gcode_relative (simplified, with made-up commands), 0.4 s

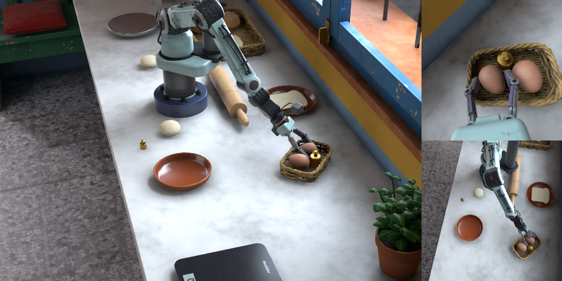R 94 475 30, -10 69 -72, 99 15 0, 50. Camera 1598 1101 1137, -71 -44 -55, -51 86 -4

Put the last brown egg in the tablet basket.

G91 G1 X0.0 Y0.1 Z7.4 A0.0 B0.0 C0.0 S59.7
